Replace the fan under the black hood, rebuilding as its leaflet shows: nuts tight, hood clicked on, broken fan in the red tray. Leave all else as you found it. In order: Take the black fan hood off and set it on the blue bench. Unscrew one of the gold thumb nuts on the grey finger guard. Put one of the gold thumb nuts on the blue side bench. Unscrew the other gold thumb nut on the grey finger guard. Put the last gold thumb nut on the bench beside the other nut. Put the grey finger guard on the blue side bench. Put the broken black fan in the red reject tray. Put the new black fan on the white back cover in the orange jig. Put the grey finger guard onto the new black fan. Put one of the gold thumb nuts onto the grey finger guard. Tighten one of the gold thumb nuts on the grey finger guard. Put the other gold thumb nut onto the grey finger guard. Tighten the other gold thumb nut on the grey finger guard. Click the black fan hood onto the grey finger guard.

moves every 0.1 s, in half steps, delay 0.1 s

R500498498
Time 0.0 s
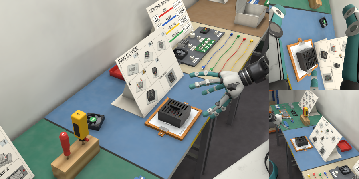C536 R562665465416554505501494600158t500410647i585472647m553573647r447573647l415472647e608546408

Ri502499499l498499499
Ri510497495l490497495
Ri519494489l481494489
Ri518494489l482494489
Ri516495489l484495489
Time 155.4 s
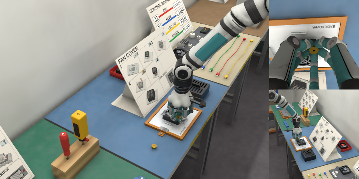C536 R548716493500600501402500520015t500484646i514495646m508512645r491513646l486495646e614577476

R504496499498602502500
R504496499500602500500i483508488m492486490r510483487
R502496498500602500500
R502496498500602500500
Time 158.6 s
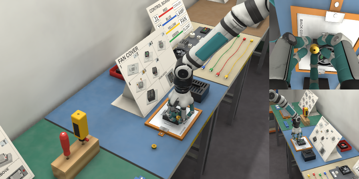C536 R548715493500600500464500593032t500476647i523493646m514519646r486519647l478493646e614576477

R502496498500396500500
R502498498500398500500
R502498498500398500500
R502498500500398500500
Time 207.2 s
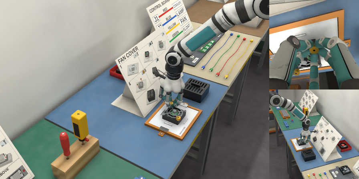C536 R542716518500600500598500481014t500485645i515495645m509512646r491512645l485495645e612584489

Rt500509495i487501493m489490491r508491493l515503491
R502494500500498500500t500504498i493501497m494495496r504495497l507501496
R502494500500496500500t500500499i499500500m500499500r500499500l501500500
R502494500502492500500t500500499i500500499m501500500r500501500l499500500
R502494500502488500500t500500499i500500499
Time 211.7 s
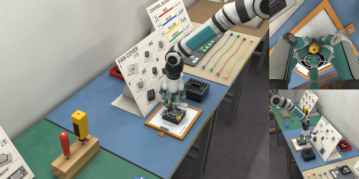C536 R542716518500600500580500440026t500479647i521494646m512517647r487518647l480494646e612584488

R502496500500550500500t500505500i496501500m496495499r503496500l504501500
R502498498500584500500t500504500i495501500m497496500r503496500l505501500
R502498498500600500500t500504497i494502496m496495497r504494496l506501496
R502498498500602500500t500509494i486506491m492489492r508488492l514504492
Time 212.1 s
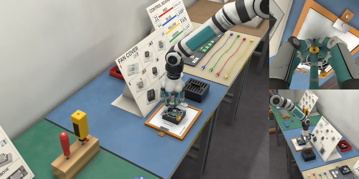C536 R542715518500600500545500411017t500483647i517494647m510513647r491513647l484495647e612584489

R502498498500602500500t500515491i480508486m488484487r512484487l520506487
R502496500500604500500t500514492r511485488l519505488
R502496500500604500500m489486489r511486489
R502496498500602500500i481506488l518503488
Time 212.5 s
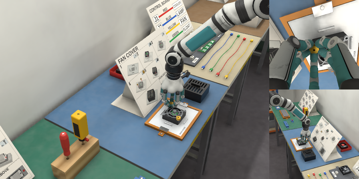C536 R542716518500600500459500409014t500485646i515496646m510512645r491511645l486496646e612584489

R502496498500602502500
R502496498500602502500
R502496498500602500500
R502496498500602500500
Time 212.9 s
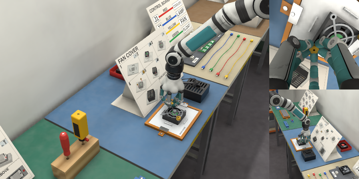C536 R542716518500600500406500465014t500485646i515495646m509512645r491511645l486496645e612584488

R502496498500604500500
R502496498500604500500
R502496498500602502500i481505488m488487489l519502489
R502496498500602502500
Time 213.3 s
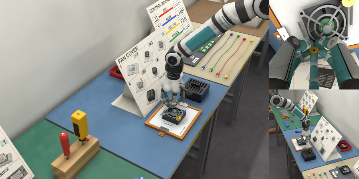C536 R542716518500600500409500542014t500485646i515495646m509512645r491511645l485496645e612584488

R502496498500602500500
R502496498500602500500
R502496498500602502500
R502496498500602502500
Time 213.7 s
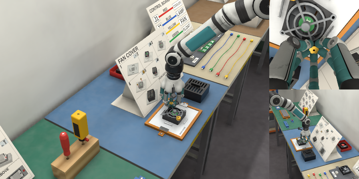C536 R542716518500600500456500590014t500485646i515495646m509512645r491511646l485496646e612584488

R500496498500604502500
R500496498500604500500
R500496498500602500500m489486489r513487489l520502488
R500496498500602502500
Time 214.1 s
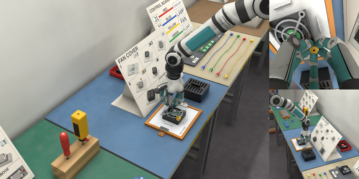C536 R542716518501600500533500594014t500485646i515495645m509512645r491511646l485496646e612584489

R500496498500602502500
R500496498500602500500
R500496498500604500500
R500496498500604502500
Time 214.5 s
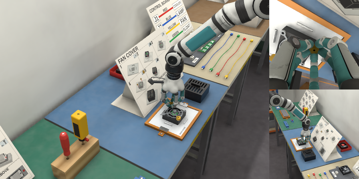C536 R542716518500600500594500534014t500485646i515496646m509512645r491512646l486496645e612584489

R500496500500602502500
R500496500500574500500
R500496500502532500500
R502496498502508500500
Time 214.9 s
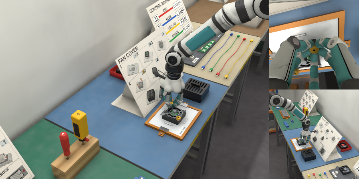C536 R542716518500600500598500482014t500485646i515496646m509512645r492512646l486496645e612584489

hold
Ri481504489m489486489r511488490l518502489
R502496500500498500500t500506497i491502495m494493495r505494496l509500495
R502494500500496500500t500499500i500501500m499500500r500499500l501500500
R502494500500492500500i501500500m500501500r500501500l499500500
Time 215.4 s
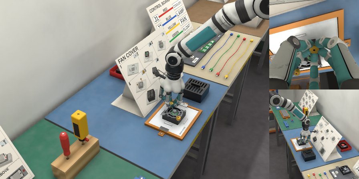C536 R542716518500600500598500481015t500484646i516495646m509512646r491512646l485496646e612584488

R502494500500488500500
R502496498500464500500t500500499i500500499m500500499r500501499l500500499
R502496498500426500500t500499499i501500499m501500499r500501499l499499499
R502498500500404500500t500494500i505498499m504504499r497505499l495498500
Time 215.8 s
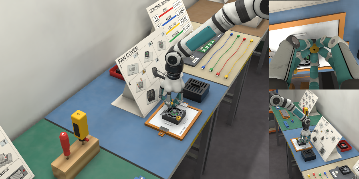C536 R542715518500600500600500504019t500483646i518495646m510514646r490514646l484495646e612584488

R502498500500398500500t500492501i506497500m505505500r496506500l494498501
R502498498500398500500t500495501i504498501m504505501l495498501
R504498499500398500500m502503501l497499501
R504498501500398500500m500501501r499501501
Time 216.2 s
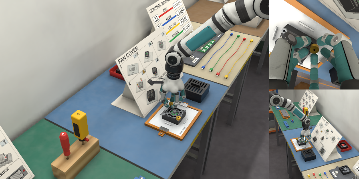C536 R542715518500600501568500573032t500476646i523493646m515519646r486519646l478493646e612584488

R502498500500398500500l499499500
R502498500498398500500
R502498498500398500500
R502498498500398500500
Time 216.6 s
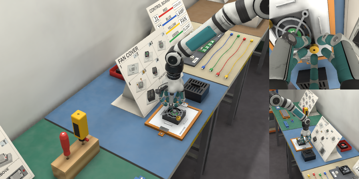C536 R542715518500600500497500600033t500476646i523493646m515520647r486520647l477492646e612584488

R502496498500396500500
R502496500500396500500
R504498501500398500500
R502498500500398500500
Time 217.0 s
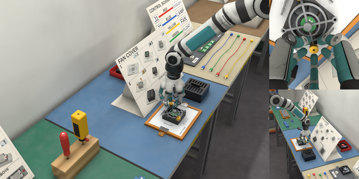C536 R542715518500600500433500575033t500476646i523493646m514520647r486520647l477492646e612584488

R502498500500398500500
R502498498500398500500
R504498499500398500500
R502498498500398500500
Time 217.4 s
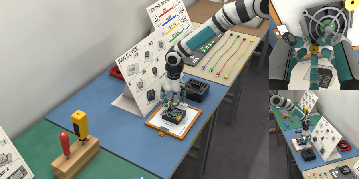C536 R542715518500600500400500496033t500476646i523493646m514520647r486520647l477492646e612584489

R502496500500398500500
R502498500500398500500
R502498500500398500500
R502498498502398500500
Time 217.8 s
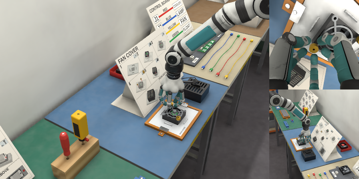C536 R542715518500600500425500433033t500476646i523493646m514520647r486520647l477492646e612584489

R504496499502396500500
R504496499500396500500
R502498500500398500500
R502498500500398500500
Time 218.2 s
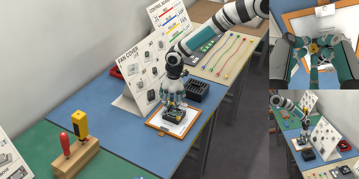C536 R542715518500600500505500400033t500476646i523493646m514520647r486520647l477492646e612584488

R502498498500398500500
R502498498500398500500
R502498500500410500500
R502498500500450502500
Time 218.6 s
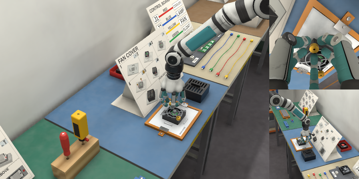C536 R542715518500600500567500426033t500476646i523493646m514520647r486520647l477492646e612584488

hold
hold
R504498501500502500500r500499500
R504498501500506500500t500504500i497501500m497497500r502496500l503501500
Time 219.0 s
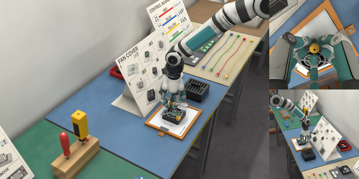C536 R542715518500600500582500442033t500476646i523493646m514520647r486520647l477492646e612584489

R502498500500510500500t500507500i493502500m495494500r504494500l506502500
R502498498500518500500i491503500m497496500r503496500l509503500
R502498498500550500500t500505500i495501500m497495500r504496500l504502500
R502498500500584500500t500505500i495501500m497496500r503496500l505502500
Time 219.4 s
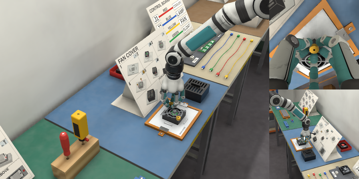C536 R542716518500600500573500432021t500482647i517495647m511515647r489515647l483494647e612584489

R502498500500600500500t500504498i494502497m496495497r504495497l505502497
R504498499500602500500t500508495i486506491m492489492r507489492l514504492
R502498498500602500500t500513491i479508485m487483486r512483486l521505486
R502496498500602500500t500514491l521505486
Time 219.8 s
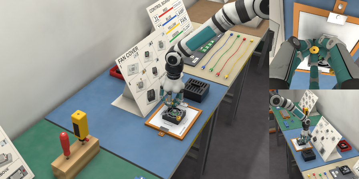C536 R542716518500600500517500401015t500484646i515494647m509513646r491513646l485496646e612584489

R502496498500602500500t500513492
R502496498500604502500
R502496500500604502500i481509486l520504487
R502496500500602500500
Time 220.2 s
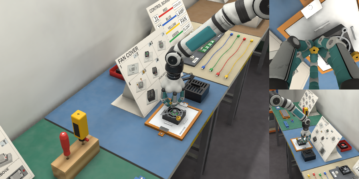C536 R542716518500600500442500419014t500485645i514493646m509512646r491512645l485496646e612584489

R502496498500602500500
R502496498500602500500
R502496500500602500500
R502496498500604500500t500511494i484511489m489487489r510488490l518502489
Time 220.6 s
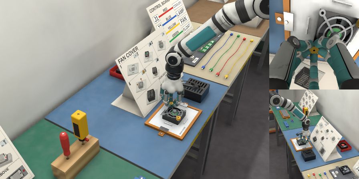C536 R542716518500600500401500484014t500485645i514492646m509512646r491512645l485496646e612584489

R502496498500604502500t500512492i482511487m488485487r512486488l520503487
R502496498500602502500t500511493i484511489m489486489r511487490l519502488
R502496500500602500500t500512493i483511488m488485488r511486489l520502487
R502496500500604500500t500507496i488510492m491490492r508490493l515499492
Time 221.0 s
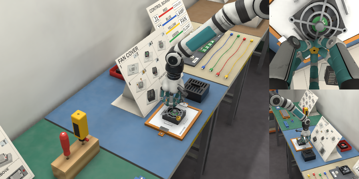C536 R542716518500600500419500558014t500485645i514493645m509512645r491512645l485497645e612584489

R502494500500604502500
R502496500500602502500t500509495i486510491m490488491r510489492l517501491
R502496500500602500500t500512493i482510487m489484488r512486489l520503487
R502496500500602500500i481510487l521504487
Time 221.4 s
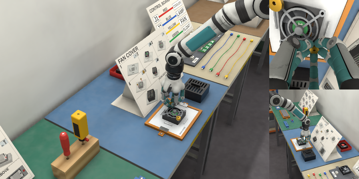C536 R542716518500600500484500599015t500485645i514494646m509513645r490512645l486495646e612584489

R502496498500602500500m488484488
R502494498500604502500t500512493r513486488l521503487
R502496500500604502500t500510494i484510489m489486490r511487490l518501489
R502496500500602500500t500507496i488510492m491490492r508490493l515499492
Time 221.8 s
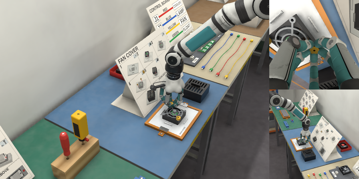C536 R542716518500600500559500581014t500486645i514493646m510512645r491513645l485496645e612584489

R502496500500602500500t500509495i486512490m486490490r506486492l518499490
R502496500500604500500t500507496i488511492m487492492r504487493l513502492
R504496499500604500500
R502496498500576500500l512504493
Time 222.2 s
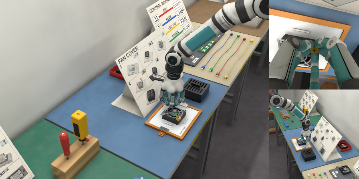C536 R542716518500600500599500515015t500485645i514495646m511512646r493514646l487494645e612584489

R502496498500534500500t500508496i486508491m486490491r505486492l513505492
Rt500510494i484509489m485489489r506484490l516505490
Rt500511494i482509488m483487488r507482489l518505489
Rm485486487r508483488
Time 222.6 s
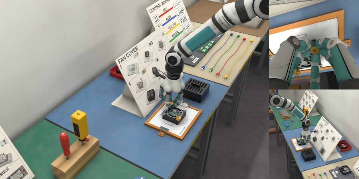C536 R542716518500600500598500481015t500486645i514495646m511511646r493514645l487495645e612584489

R502494498500498500500t500505497i491505495m492494495r503491495l509503495
Rt500499500i500500501m500501500r500500501l499500500
R502494500500494502500i501500500r499500500
R504494501500490502500t500499500m500501500r499500500l499500500
